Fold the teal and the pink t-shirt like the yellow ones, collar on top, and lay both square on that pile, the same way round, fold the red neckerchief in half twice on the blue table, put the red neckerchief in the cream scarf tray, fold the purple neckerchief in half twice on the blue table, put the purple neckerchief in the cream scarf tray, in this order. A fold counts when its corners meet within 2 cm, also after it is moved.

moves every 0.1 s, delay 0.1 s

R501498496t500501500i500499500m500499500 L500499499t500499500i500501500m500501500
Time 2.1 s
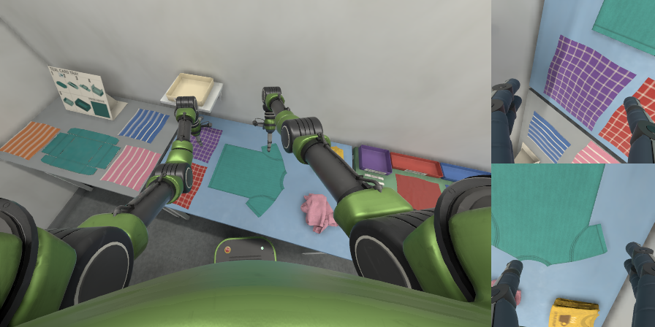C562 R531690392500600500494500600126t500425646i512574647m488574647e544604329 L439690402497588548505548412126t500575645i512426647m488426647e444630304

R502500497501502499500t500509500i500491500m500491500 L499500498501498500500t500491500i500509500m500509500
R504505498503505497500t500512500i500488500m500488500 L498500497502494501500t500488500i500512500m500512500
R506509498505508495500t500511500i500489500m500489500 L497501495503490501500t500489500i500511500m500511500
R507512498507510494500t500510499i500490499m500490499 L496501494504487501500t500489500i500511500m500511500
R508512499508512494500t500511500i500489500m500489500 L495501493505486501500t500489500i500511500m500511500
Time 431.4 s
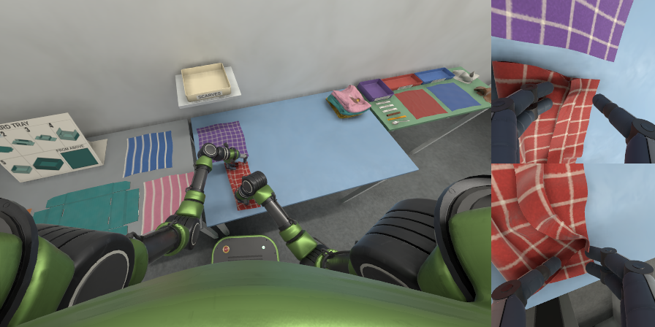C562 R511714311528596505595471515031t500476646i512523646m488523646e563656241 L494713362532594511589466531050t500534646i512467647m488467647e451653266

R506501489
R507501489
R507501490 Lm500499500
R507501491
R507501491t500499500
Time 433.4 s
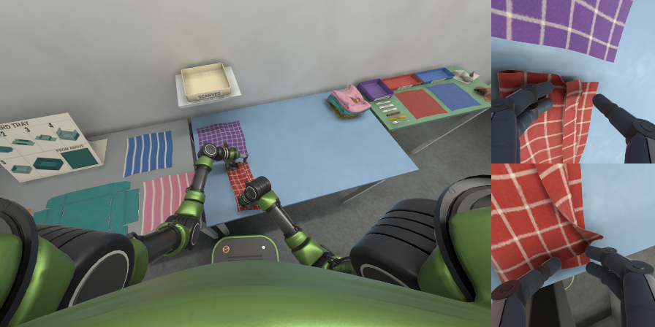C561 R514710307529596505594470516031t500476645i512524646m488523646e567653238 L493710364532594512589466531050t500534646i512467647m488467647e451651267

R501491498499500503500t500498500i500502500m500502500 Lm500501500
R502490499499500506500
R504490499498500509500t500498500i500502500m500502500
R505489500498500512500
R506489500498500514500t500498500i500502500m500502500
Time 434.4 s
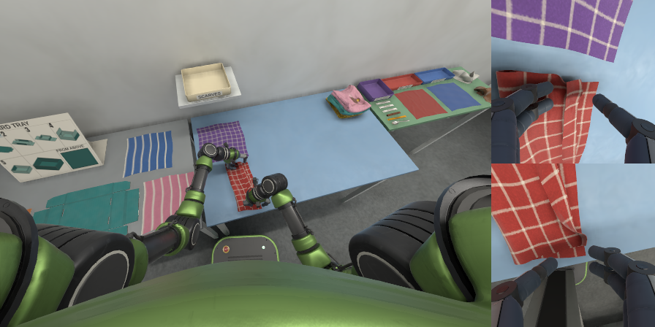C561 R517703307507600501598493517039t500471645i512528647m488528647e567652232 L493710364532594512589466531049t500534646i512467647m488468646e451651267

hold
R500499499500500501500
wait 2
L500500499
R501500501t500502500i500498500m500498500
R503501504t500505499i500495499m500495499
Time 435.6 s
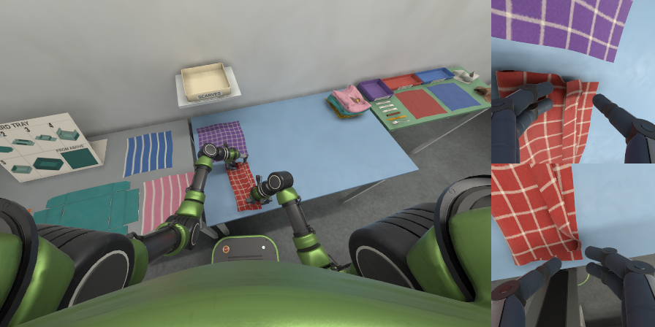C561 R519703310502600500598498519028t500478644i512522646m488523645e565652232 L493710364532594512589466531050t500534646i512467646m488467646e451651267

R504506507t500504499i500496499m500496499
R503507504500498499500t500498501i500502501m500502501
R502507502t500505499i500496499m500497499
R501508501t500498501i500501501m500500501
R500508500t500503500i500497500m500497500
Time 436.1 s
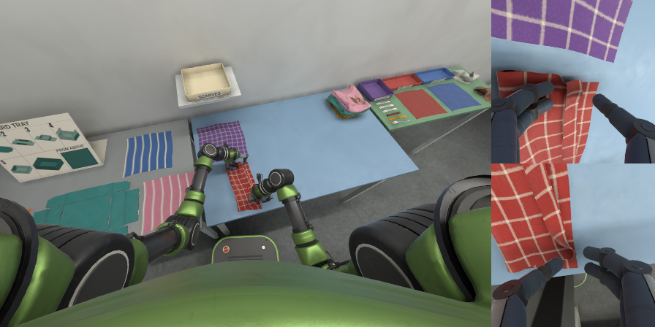C562 R521708311502600500598498521025t500479644i512521646m488521646e563655232 L494713363532594511589466531049t500534646i512467647m488467646e451653266

R500509500t500497501i500501501m500501501
R500509499t500498501
R500509499
R500508499
R500506499 Li500498500
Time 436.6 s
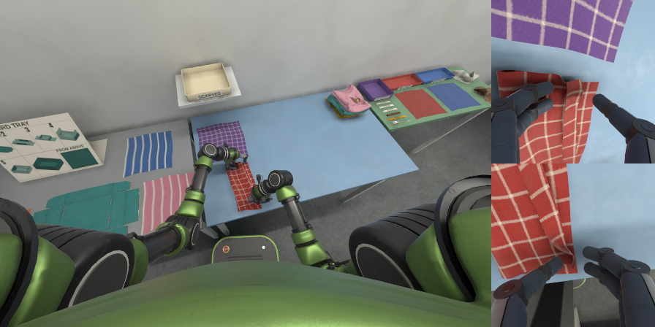C562 R521711311502600500598498521026t500478645i512520647m488521646e563655232 L494713363532594511589466531049t500534646i512467647m488467646e451653266

R500504499
hold
hold
Rt500502500i500498500m500499500
Rt500507498i500494499m500494499
Rt500501500i500499500m500499500
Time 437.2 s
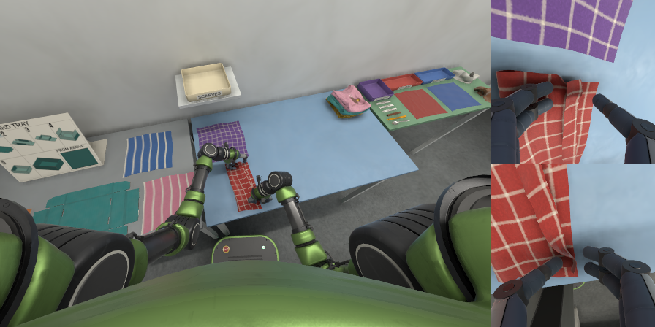C562 R521713311502600500598498521026t500478645i512520647m488521647e563655232 L494713363532594511589466531050t500534646i512467647m488467646e451653266

Rt500507498i500495499m500495499
Rt500498501i500501500m500501500 Li500499500
Rt500505499i500496499m500496499
Rt500499502i500500501m500499501
Rt500504499i500497499m500497499
Rt500499501i500501501m500500501
hold
Rt500501500i500500501 Li500499501
Rt500507497i500494498m500495498
Rt500501500i500499500m500499500
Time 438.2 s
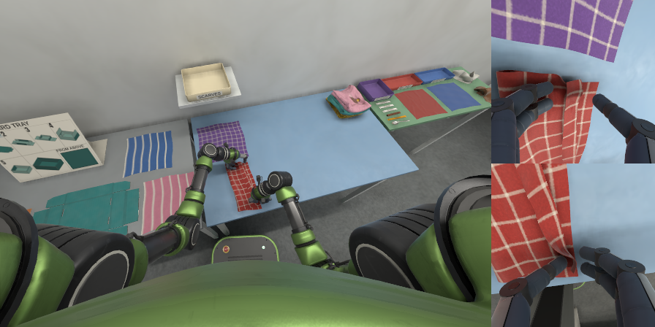C562 R521713311502600500598498521015t500484645i512516647m488516647e563655232 L494713363532594511589466531050t500534646i512467646m488467646e451653266

Rt500505498i500495498m500495498
Rt500498502i500500501m500499501
Rt500503499i500497499m500497499
Rt500498502i500501501m500500501
Rt500505498i500496499m500497499
Rt500499501i500500501m500499501
Rt500504498i500497499m500497499
Rt500500502i500499501m500499501
Rt500502499i500498499m500498499
Rt500508497i500493498m500493498
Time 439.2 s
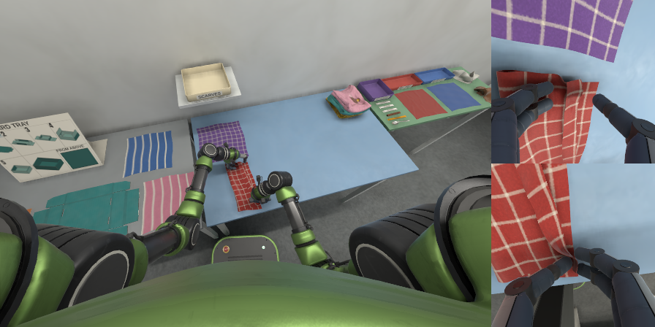C562 R521713311502600500598498521003t500490645i512510646m488510646e563655232 L494713363532594511589466531049t500534646i512467647m488467646e451653266

Rt500502500i500499500m500499500
Rt500505498i500496499m500496499
Rt500510495i500492496m500492496 Li500498500
Rt500514493i500488495m500488495
hold
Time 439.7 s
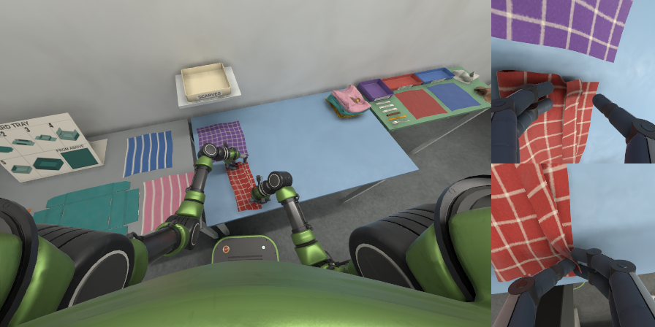C562 R521713311502600500598498521000t500495642i512506645m488507645e563655232 L494713363532594511589466531049t500534646i512467647m488467646e451653266

hold
hold
hold
Rm500489495 Li500499500
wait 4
R499497499500500501500
R498495498500500502500 Li500499501
R497493497
R497492496500500502500
R497490496499500503500
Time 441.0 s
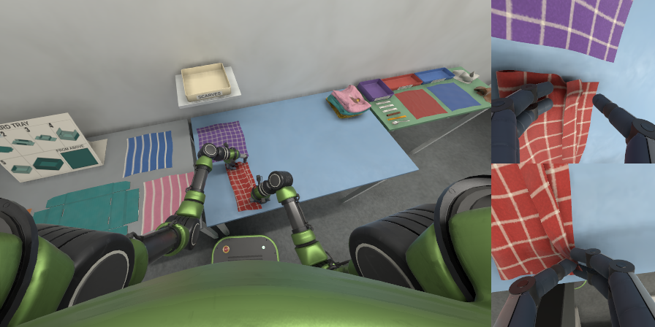C562 R521712311501600500598499521000t500496642i512505645m488506645e563655232 L494713363532594511589466531050t500534646i512467647m488467646e451653266

R496489495499500503500
R496489495499500503500
R496489495499500503500
R496488495499500503500
R496488495499500504500
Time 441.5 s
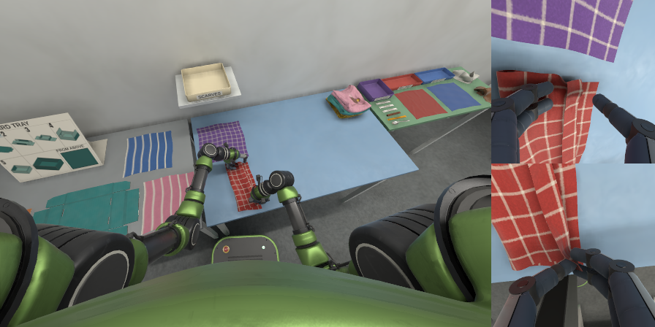C562 R519708309497600499598503521000t500496642i512505645m488506645e563655231 L494713363532594511589466531049t500534646i512467647m488467646e451653266

R496489495
R497490496499500503500
R497491496
R497492497500500502500
R498494498500500502500
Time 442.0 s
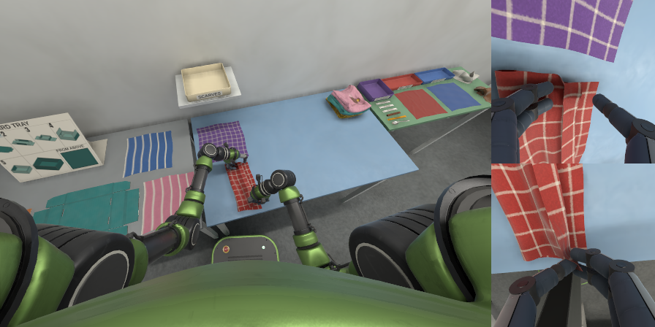C561 R517702309493600498597507522000t500496642i512505645m488506645e564652232 L493710364532594512589466531049t500534646i512467647m488467646e451651267

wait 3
Li500498500
R500500499
hold
Lt500499500i500499500
L500500499499500502500t500496499i500503500m500503500
L501499500499500503500t500498500m500502500
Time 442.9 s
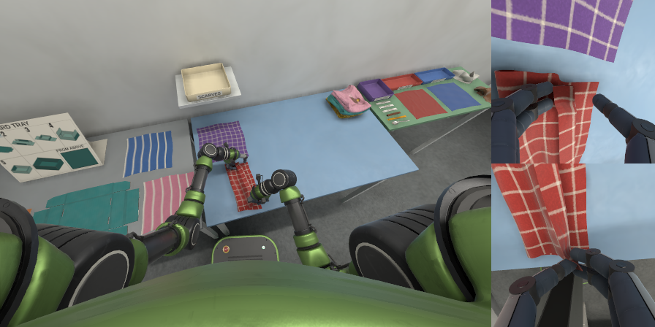C562 R517703307492600498597509521000t500496642i512505645m488506645e564655230 L494713363532594511589466531049t500534646i512467646m488467646e451653266

L501498500498500505500t500494499i500504500m500504500
L502498500498500505500t500499500
L502498500498500506500t500496500i500503500m500503500
L503499499498500506500t500492498i500507499m500507499
L503499500499500506500t500498500i500502500m500501500
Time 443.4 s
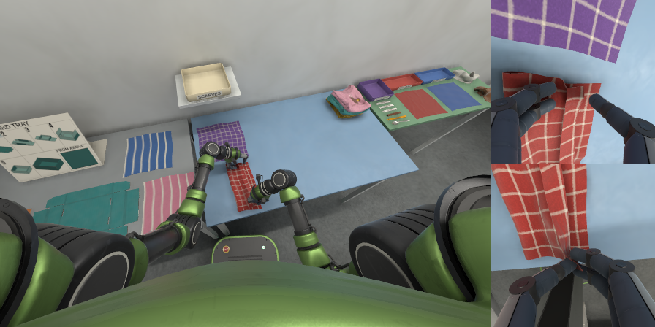C562 R517703307492600498597509521000t500496642i512505645m488506645e564655229 L494713362527596509591472531041t500529645i512471646m488471646e452653267

L503500499498500506500t500493499i500506499m500506499
L503500499498500506500t500500501i500501500m500500501
L503500499498500505500t500495499i500505499m500505499
L503500499498500505500t500501501i500500501m500500501
L502500499499500505500t500495499i500504499m500504499
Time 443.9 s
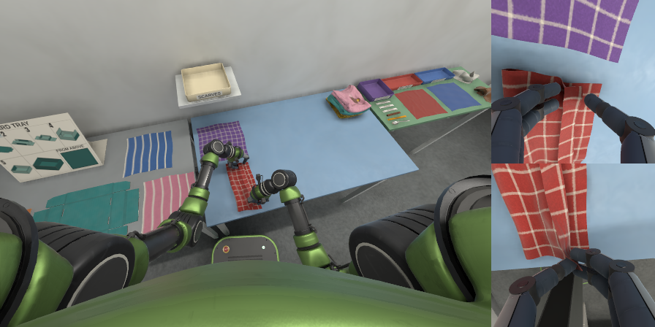C562 R517703307492600498597509521000t500496642i512505645m488506645e564655229 L495713363519598506593480532030t500523644i512476646m488475646e453652269

L503500499499500505500t500501501i500501501m500501501
L502499499499500505500t500498500i500502500m500502500
L503499500498500505500t500493498i500506499m500506499
L502499500498500505500t500497501i500504501m500504501
L502499499498500505500i500503501m500504501
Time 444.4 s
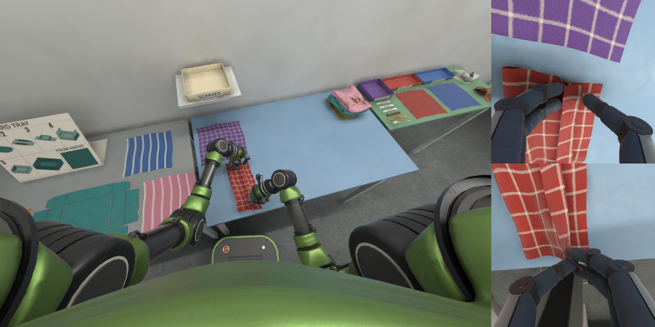C562 R517703307492600498597509521000t500496642i512505645m488506645e564655229 L496713362513599505594487532024t500520644i512479646m488479646e454652270

L502498499499500505500t500500501i500501500m500501500
L501498499499500505500t500492497i500507498m500507498
L501497499499500504500t500499500i500502500m500502500
L500498499499500504500t500496499i500503499m500504499
L501498499499500503500t500501502i500500501m500501501
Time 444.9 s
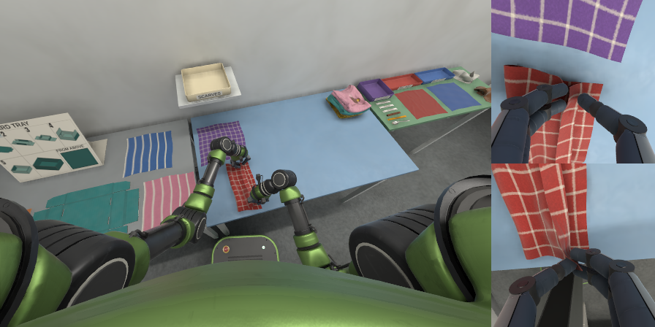C562 R517703307492600498597509521000t500496642i512505645m488506645e564655229 L497713362506600502594494533011t500513644i512486645m488485646e456651272

L500498499499500503500t500501500m500501500
L500497499t500496498i500504499m500504499
L500497498499500502500t500497501i500504501m500504501
L500497498499500502500t500498501
L500497499t500499502i500503501m500503501
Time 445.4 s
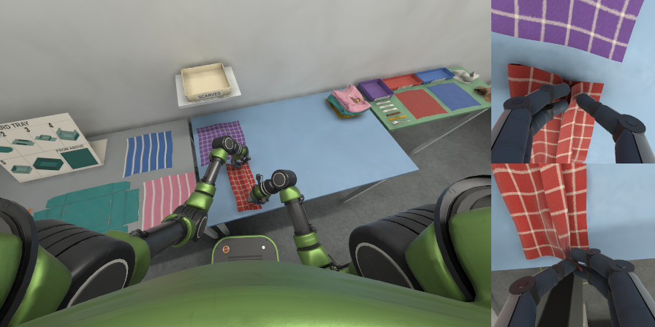C562 R517703307492600498597509521000t500496642i512505645m488506645e564655229 L497712362502600501595497533007t500512644i512488646m488488646e456651273

L499497499499500502500t500496501i500505500m500505500
Li500506500m500506500
L499498499500500501500t500495500i500506500m500506500
Lt500494500i500506500m500506500
Lt500494500i500506500m500506500
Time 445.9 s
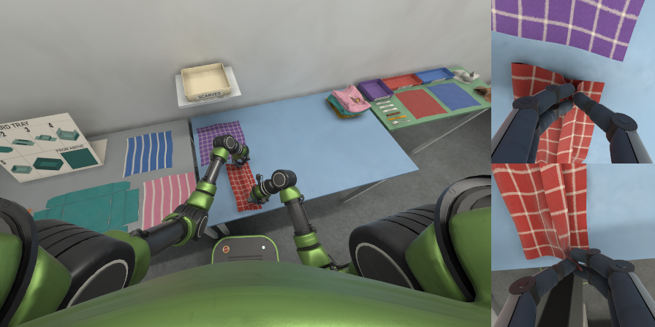C562 R517703307492600498597509521000t500496642i512505645m488506645e564655229 L497711362500600500595500533000t500508646i512494647m488494647e457651273

L500500499i500503499m500503499
Lt500490495i500509496m500509496
Lt500482490i500515492m500515492
Lt500478487i500519491m500518491
hold
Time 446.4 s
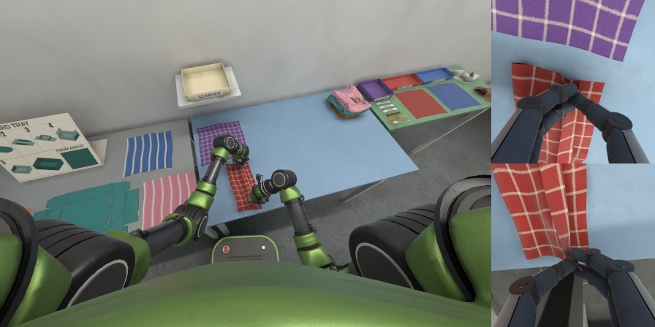C562 R517703307492600498597509521000t500496642i512505645m488506645e564655229 L497711362500600500595500533000t500504646i512497647m488498647e457651273

Lt500481489
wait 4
L501499500t500484490i500514492m500513493
L503499500t500491495i500507495m500506496
L505499501t500507500i500493499m500492500
L506500501t500504501i500496500m500495500
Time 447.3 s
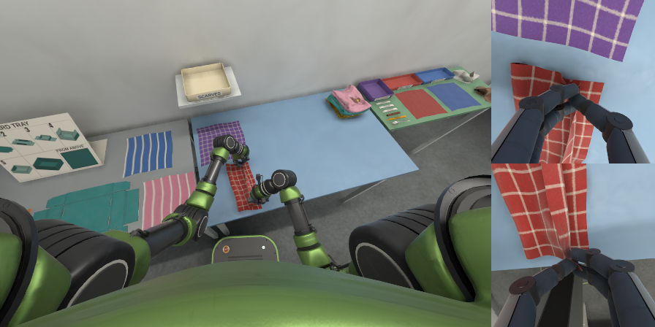C562 R517703307492600498597509521000t500496642i512505645m488506645e564655229 L497711362500600500595500533000t500503645i512498647m488499646e457651273

L506500501t500514501i500487500m500488500
L506500501t500508501i500493501m500495501
L505500501t500510500i500490500m500490500
L504501500t500502500i500497500m500496500
L504502500t500504500i500496500m500494500
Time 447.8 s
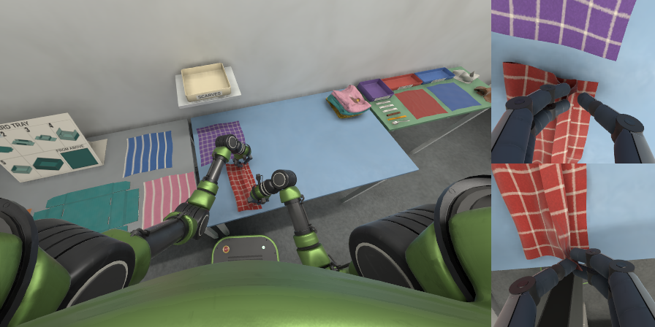C562 R517703307492600498597509521000t500496642i512505645m488506645e564655229 L499711363500600500595500533010t500515646i512487647m488489647e458650274

L503503499i500497500m500495500
L503504499
L502504499m500498500
hold
hold
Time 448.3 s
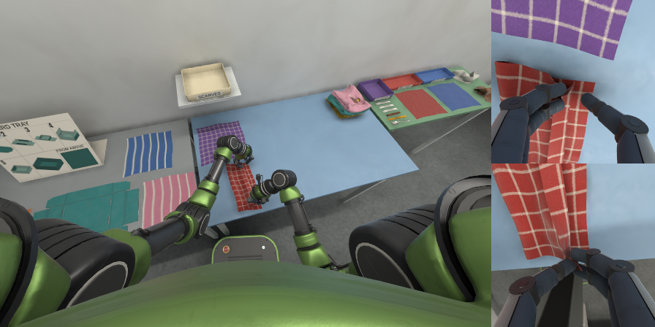C562 R517703307492600498597509521000t500496642i512505645m488506645e564655229 L500713363500600500595500533019t500519646i512483647m488482646e458650275

hold
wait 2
L500500500500495500500
L500500501500491501500m500501500
L501500502500487501500
L501500502499485501500t500499500i500501500m500500501
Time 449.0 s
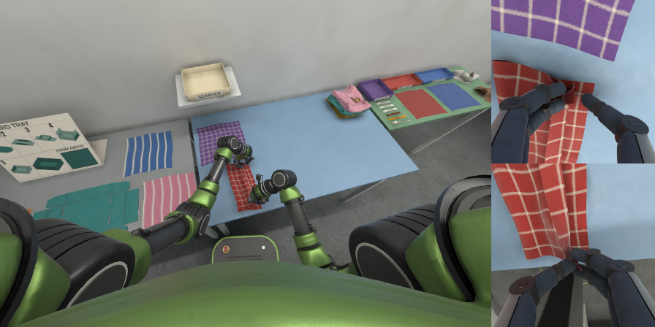C562 R517703307492600498597509521000t500496642i512505645m488506645e564655229 L501713363500600500593500536019t500519646i512482647m488482646e459650275

L500500501499485501500m500501500
L500499501500485501500t500497500i500503500m500502500
L500499500500486501500t500495498i500503499m500504499
L499499500500488501500t500497500i500503500m500504500
L499499499500489500500t500497499i500502499m500502499
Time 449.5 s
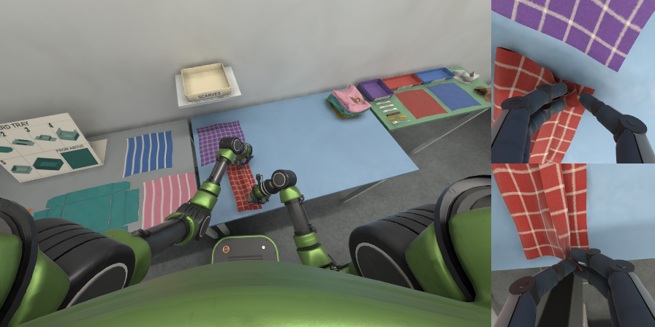C562 R517703307492600498597509521000t500496642i512505645m488506645e564655229 L501714364498600499584502554015t500516646i512484647m488484647e459650274

L498499499500491500500t500493497i500506498m500505498
L498499499501493500500t500487494i500510496m500510496
L498499498500494500500t500487494i500510496m500510496
hold
Lt500495499i500504499
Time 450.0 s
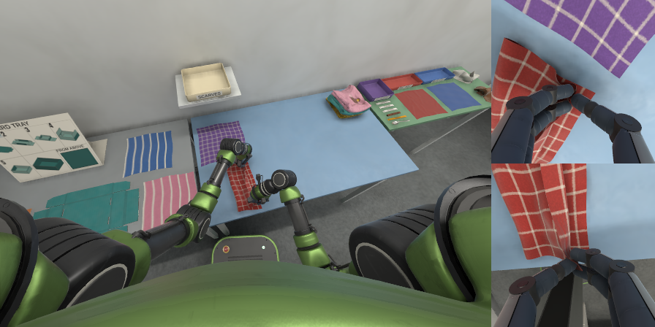C562 R517703307492600498597509521000t500496642i512505645m488506645e564655229 L500713364498600499577502563000t500505641i512493643m488493644e459651272

L499500498m500505499
hold
L499500498t500496498i500504499m500506498
L499499498t500495498i500505499m500507498
L499499498
hold
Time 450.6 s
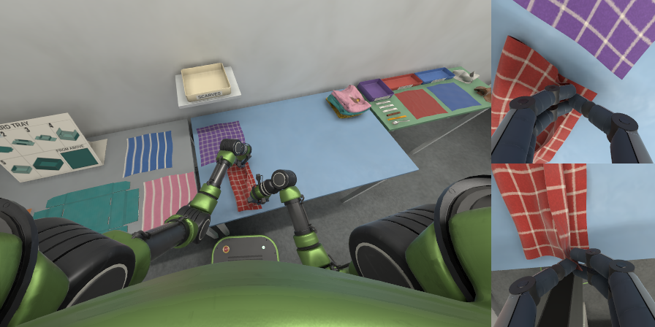C562 R517703307492600498597509521000t500496642i512505645m488506645e564655229 L500714364498600498576502565000t500503641i512495644m488493644e459651272

Lt500494497i500505498m500507497
Lt500493497
hold
hold
Li500505498
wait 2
R498498498 L499496499501501500500
R497496498 L498493499501502501500
R495495497 L497489498501503502500
R494494497 L496488498501504502500
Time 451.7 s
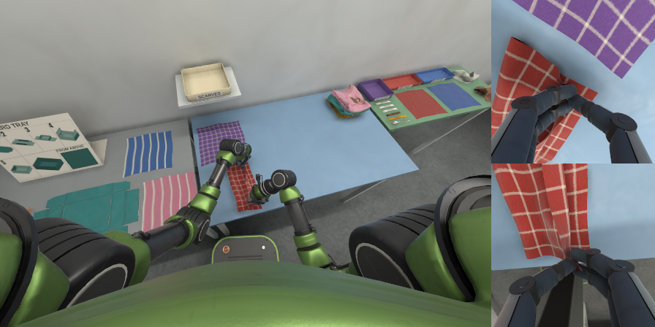C562 R516702307492600498597509521000t500496642i512505645m488506645e564655229 L499712363498600499577502564000t500503641i512496644m488494645e459651271

R492493496 L495486498500504502500
R492492496 L494486498501504502500
R490492496 L493484498501504503500
R489491496 L492483497501504503500
R488490495 L491482497500505503500
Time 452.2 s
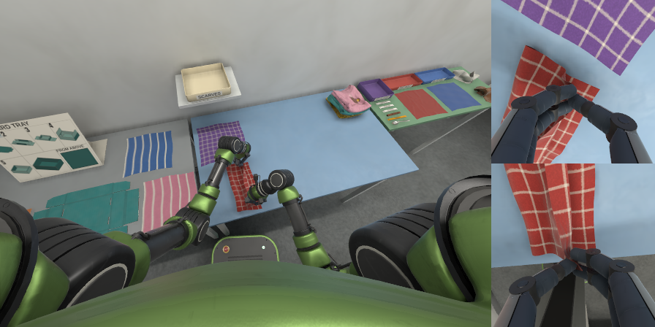C562 R513700306492600498597509521000t500496642i512505645m488506645e564655230 L497707363495600500580504560000t500503641i512496644m488494645e458651270

R487490495 L490482497500505503500
R485489494500500499500 L488481497500506502500
R483488494 L486481496501506502500
R481487493 L483480495501506501500
R479487493500500499500 L481480494501506501500
